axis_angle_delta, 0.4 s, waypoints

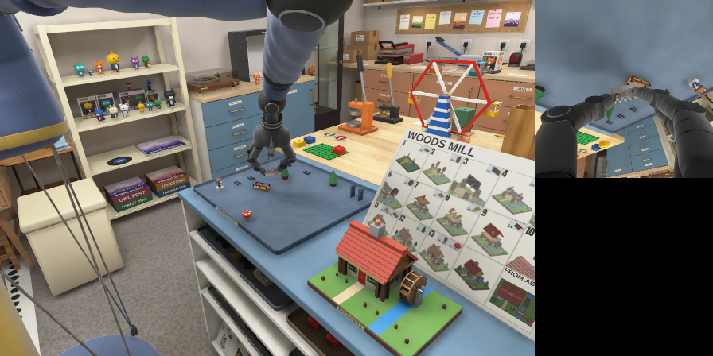R 671 -332 111, 28 33 -90, -61 79 10, 49, tips 0 -27 176, 15 28 178, -15 62 181. Camera -47 -1036 544, 63 64 -43, 69 -72 -7

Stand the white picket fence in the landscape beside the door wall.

position: -8.1 -12.6 -0.4; rotation: 0.00 0.00 -1.00 21.3; gripper: 3.4; thumb: 0.0 0.5 -0.2; index: 0.0 -0.9 -0.2; middle: 0.0 0.0 0.0
